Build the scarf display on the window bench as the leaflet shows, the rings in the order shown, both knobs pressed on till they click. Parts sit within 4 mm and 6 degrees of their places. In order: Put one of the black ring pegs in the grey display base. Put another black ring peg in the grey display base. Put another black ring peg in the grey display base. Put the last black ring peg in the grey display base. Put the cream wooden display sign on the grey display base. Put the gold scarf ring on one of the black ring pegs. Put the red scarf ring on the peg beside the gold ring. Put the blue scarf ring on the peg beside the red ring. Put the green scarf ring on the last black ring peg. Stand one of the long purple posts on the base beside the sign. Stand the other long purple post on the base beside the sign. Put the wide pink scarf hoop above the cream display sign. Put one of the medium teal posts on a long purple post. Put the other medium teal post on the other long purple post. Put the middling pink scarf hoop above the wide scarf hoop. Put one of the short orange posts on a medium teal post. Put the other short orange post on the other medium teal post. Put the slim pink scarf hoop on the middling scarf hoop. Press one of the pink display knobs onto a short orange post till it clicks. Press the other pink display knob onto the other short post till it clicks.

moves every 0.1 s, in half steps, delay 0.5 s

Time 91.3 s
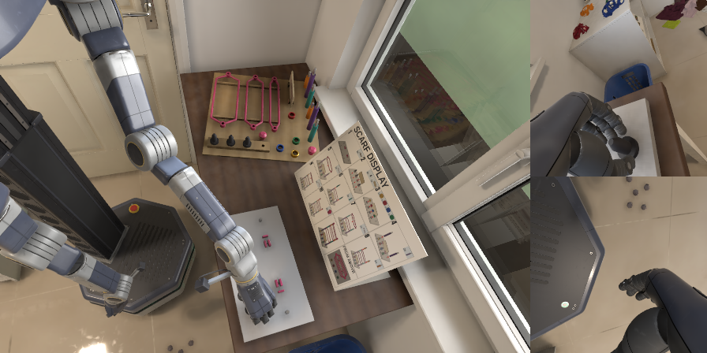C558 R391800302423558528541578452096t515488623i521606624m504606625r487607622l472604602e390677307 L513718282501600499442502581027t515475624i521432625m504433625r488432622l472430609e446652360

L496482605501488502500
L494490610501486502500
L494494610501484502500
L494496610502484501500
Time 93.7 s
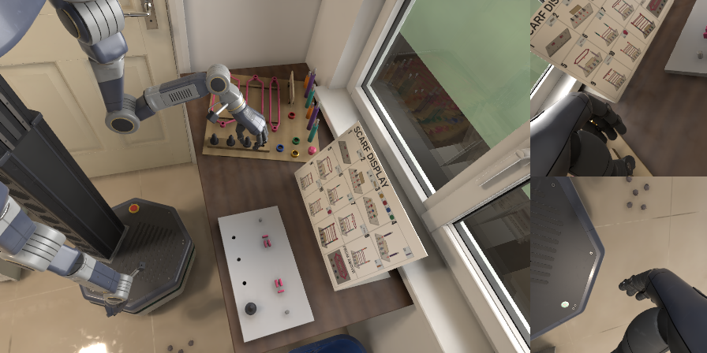C558 R391800302423558528541578452096t515488623i521606624m504606625r487607622l472604602e390677306 L507698408500600500405500532029t515475624i521431625m504431625r488431622l472429609e413677406

hold
hold
hold
hold
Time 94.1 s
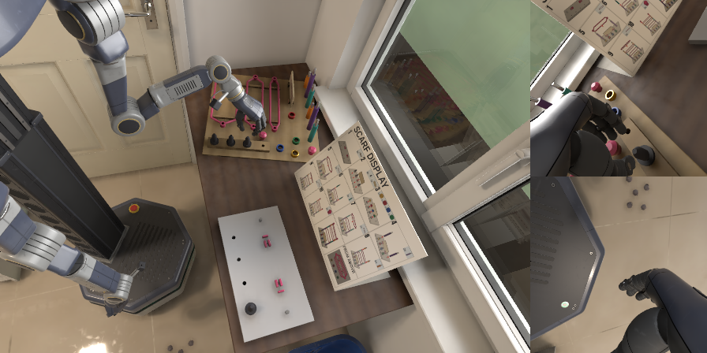C558 R391800303423558528541578452096t515488623i521606624m504606625r487607622l472604602e390677306 L506705424500600499403500525029t515475624i521431625m504431625r488431622l472429609e415677404

hold
L496498499
L497498497
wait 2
L498516499
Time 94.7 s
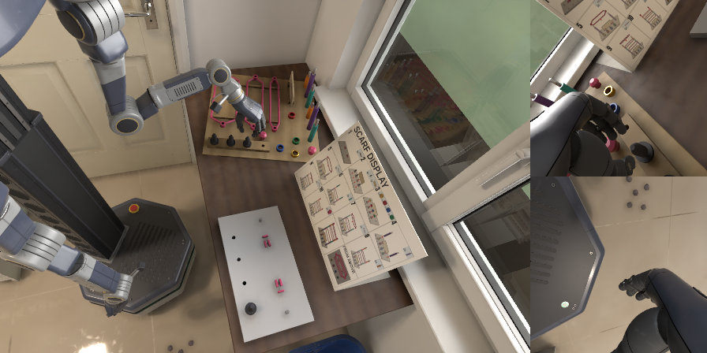C558 R391800302423558528541578452096t515488623i521606624m504606625r487607622l472604602e390677306 L506707424500600500403500525029t515475624i521431625m504431625r488431622l472429609e414677405

L497532497
L497536497
L499534498501500498500
L499532498
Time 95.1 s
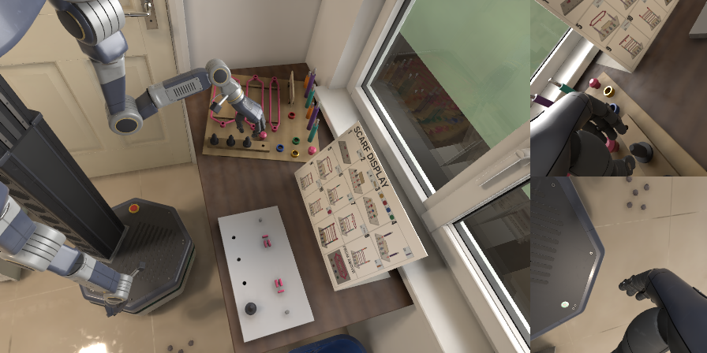C558 R391800302423558528541578452096t515488623i521606624m504606625r487607622l472604602e390677306 L506707424500600500403500525029t515475624i521431625m504431625r488431622l472429609e414677405

L498528499
L498516501
hold
hold
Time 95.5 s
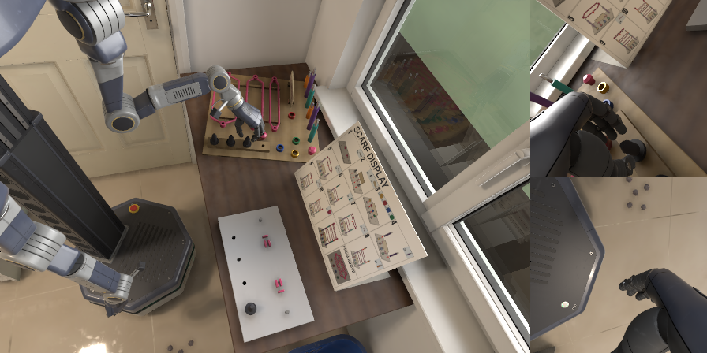C558 R391800302423558528541578452096t515488623i521606624m504606625r487607622l472604602e390677306 L506714423500600500403500525029t515475624i521431625m504431625r488431622l472429609e410677407

Lt500495500i500504500m500504500r500505500l500504500
Li500505500l500505500
Lt500495500i500505500m500504500r500506500l500505500
Lt500496500i500505500m500504500r500506500l500506500
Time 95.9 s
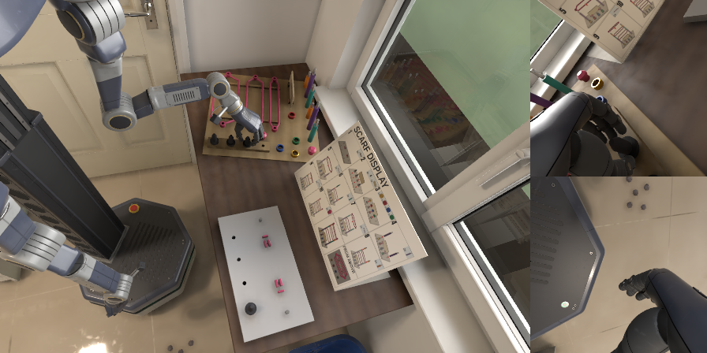C558 R391800302423558528541578452096t515488623i521606624m504606625r487607622l472604602e390677306 L506719423500600500403500525029t515475624i521431625m504431625r488431622l472429609e409677408

Lt500496500i500505500m500504500r500506500l500506500
Lt499496500i500505500m500505500r500506500l501506500
Lt499495500i500506500m500505500r500506500l501506500
Lt500500499i500501499m500505500r500506500l500506500
Lt501495499i500503499m500500499r500503500l500503500
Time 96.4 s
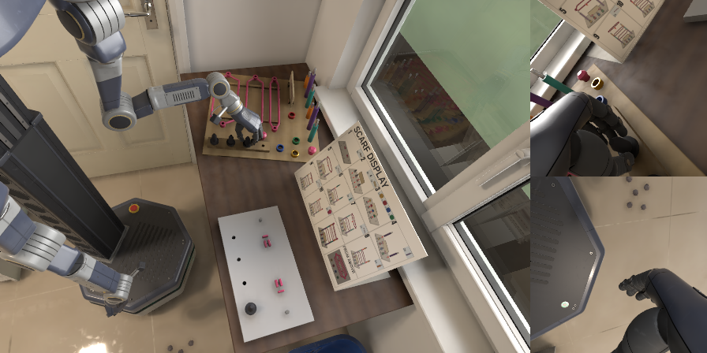C558 R391800302423558528541578452096t515488623i521606624m504606625r487607622l472604602e390677306 L506718423500600500403500525019t516470624i521437625m504435625r488437622l472435609e409677408

Lt501490497i499505498m500500499
Lt501486496i499506498m500501499l500499500
Lt501488496i499507498m500503499
hold
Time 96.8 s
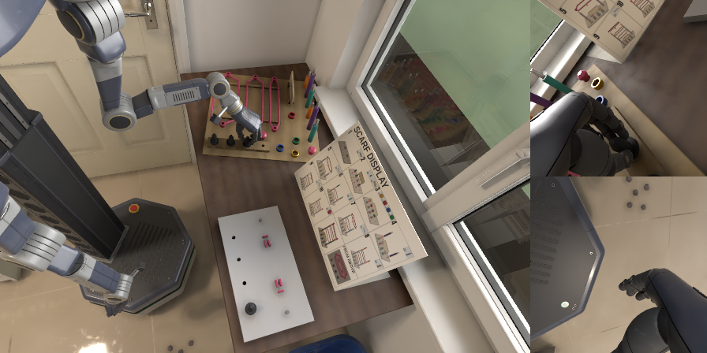C558 R391800302423558528541578452096t515488623i521606624m504606625r487607622l472604602e390677306 L506718423500600500403500525012t515467625i521440626m504440625r487443622l473441609e409677408

L498492499i500508498m500504499
L498486499t501490497l500501500
L498482499
L498480501
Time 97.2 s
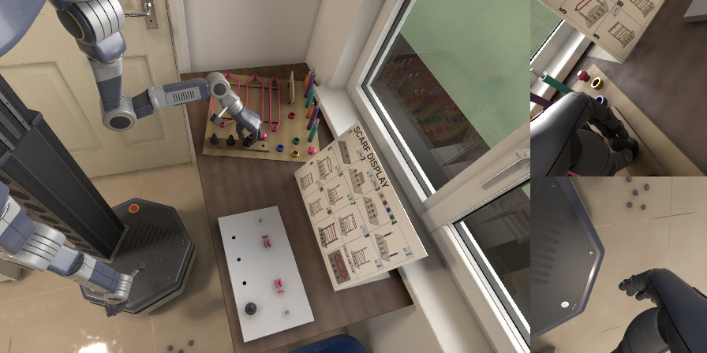C558 R391800302423558528541578452096t515488623i521606624m504606625r487607622l472604602e390677306 L506718423500600500403500525011t515466624i521441626m504439625r487446622l472444609e409677408

L498486501
hold
hold
hold
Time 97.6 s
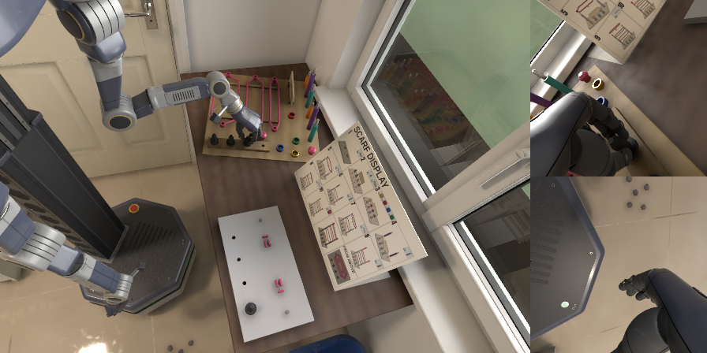C558 R391800302423558528541578452096t515488623i521606624m504606625r487607622l472604602e390677306 L506717423500600500403500525010t515465624i522441626m504440626r487446622l472444609e409677408

L500476484498504499500
L500456463498508499500
L498462433500514500500
L499478406500518500500
L500490396500518500500
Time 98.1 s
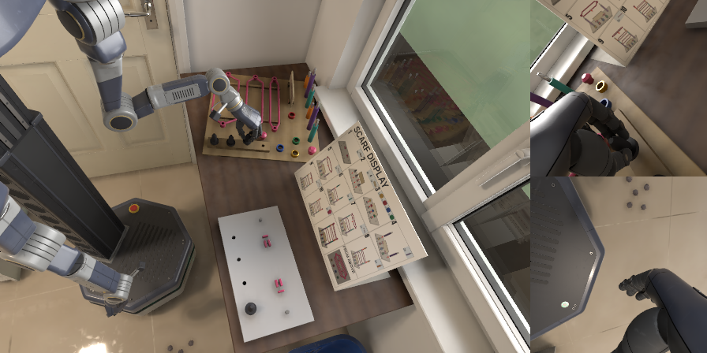C558 R391800302423558528541578452096t515488623i521606624m504606625r487607622l472604602e390677306 L506714423500600500403500525010t515465624i522441626m503440626r487446622l472445609e410677408

L499494394498520499500
L499496394498522499500
L501496394499522498500
L501498394497522497500i499508497m501504498
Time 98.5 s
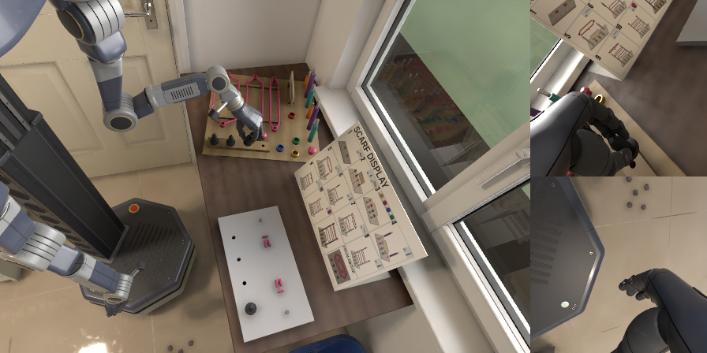C558 R391800302423558528541578452096t515488623i521606624m504606625r487607622l472604602e390677306 L506708412501600500405501533010t515465624i522441626m503440626r487446622l472445609e409677409

L499496394496522499500
L498496396498522499500
L500496396498524499500e528500460
L500496396498524499500
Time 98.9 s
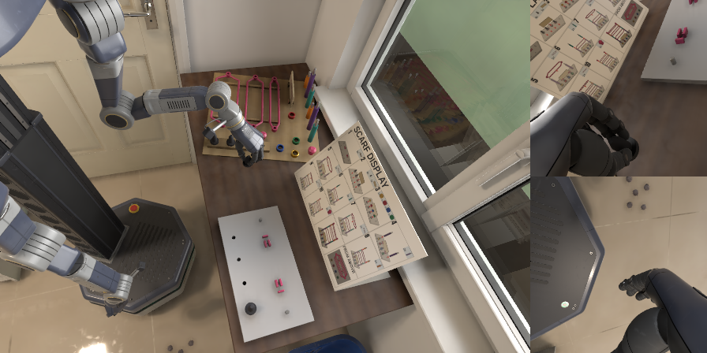C558 R391800302423558528541578452096t515488623i521606624m504606625r487607622l472604602e390677306 L507706388501600499412501547010t515465624i522441626m503440626r487446622l472445609e411677409

R499500502 L499496394499524498500
L500496396499522498500t501488496i499508497m500505498
L500496396498522499500
L500496396499522498500
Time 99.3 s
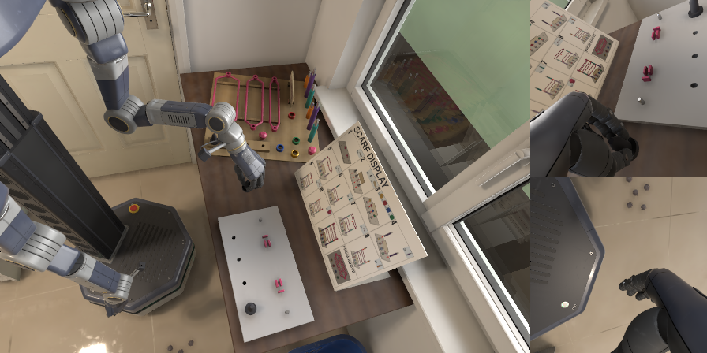C558 R391800302423558528541578452096t515488623i521606624m504606625r487607622l472604602e390677306 L507706367501600498420503560010t515466624i521441626m504440625r487446622l472445609e415677406

L500496396499520498500
L500496396498520499500
L500498396498520499500e531472440
L501508401497518497500e528470444
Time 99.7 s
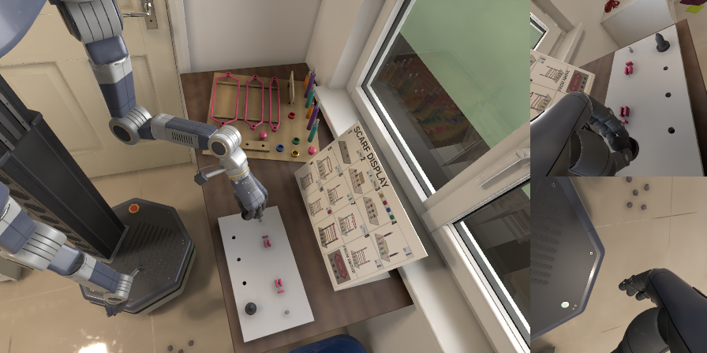C558 R391800303424558528541578452096t515488623i521606624m504606625r487607622l472604602e390677307 L507706343501600496432504573010t515466624i521441626m504440625r487446622l472445609e422676395

L500522411497516497500
L499538444498510499500
L500546479498506499500
L499530498
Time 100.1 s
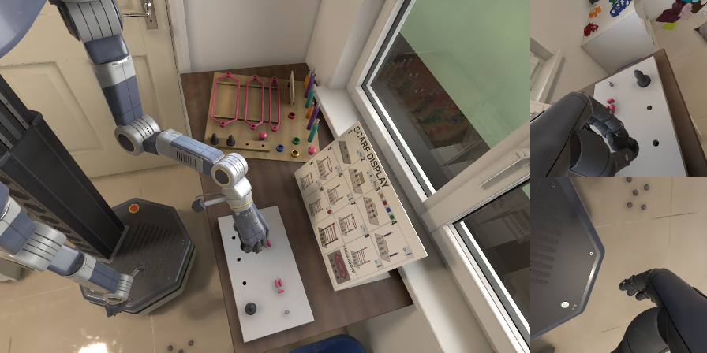C558 R391800302423558528541578452096t515488623i521606624m504606625r487607622l472604602e390677306 L508705320501600496445504584010t515465624i521441626m504440625r487446622l472445609e430672383

L499508504
hold
hold
hold
